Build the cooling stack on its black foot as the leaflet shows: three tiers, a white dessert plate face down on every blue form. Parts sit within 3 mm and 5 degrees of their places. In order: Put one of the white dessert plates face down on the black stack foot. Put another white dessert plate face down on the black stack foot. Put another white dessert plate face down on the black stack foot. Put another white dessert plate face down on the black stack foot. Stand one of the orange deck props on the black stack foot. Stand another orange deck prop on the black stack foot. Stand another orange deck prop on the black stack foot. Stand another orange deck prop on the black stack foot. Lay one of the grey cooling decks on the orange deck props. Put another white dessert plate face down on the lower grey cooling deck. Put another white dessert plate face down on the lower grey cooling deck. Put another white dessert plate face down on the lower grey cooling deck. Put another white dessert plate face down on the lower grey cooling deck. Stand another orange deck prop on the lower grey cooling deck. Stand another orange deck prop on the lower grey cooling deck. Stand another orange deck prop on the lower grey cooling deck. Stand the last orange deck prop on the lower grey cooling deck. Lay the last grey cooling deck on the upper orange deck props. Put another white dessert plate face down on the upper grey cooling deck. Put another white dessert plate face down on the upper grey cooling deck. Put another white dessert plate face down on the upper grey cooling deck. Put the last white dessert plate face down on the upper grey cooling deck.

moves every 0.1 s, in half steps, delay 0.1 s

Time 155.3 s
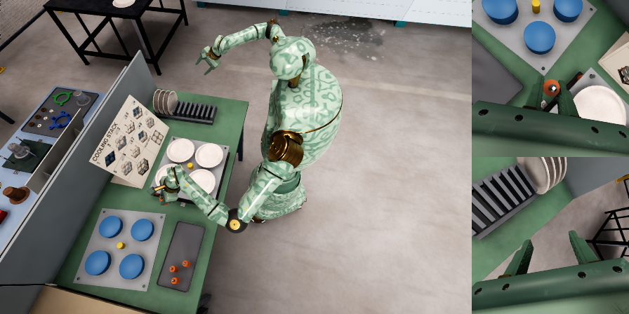C561 R446726522437577511436441549063e547682544 L412745332450585482467500594023e496716300

L490484606500520500500
L490486606500518500500
L493486605500518500500
L493488605500518500500
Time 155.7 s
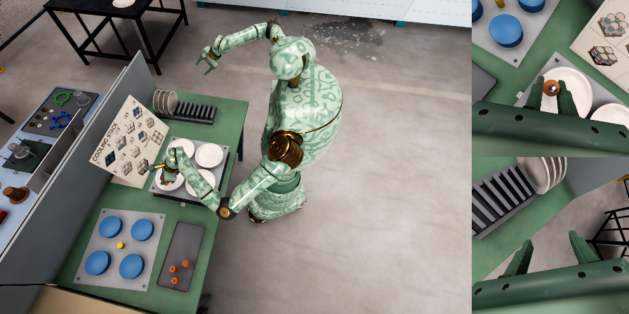C561 R446726522437577511436441549063e547682544 L410742355448585489481501598023e487718313

L491490604500518500500
L492490607502518501500
L492492607502518501500
L492494607500520500500
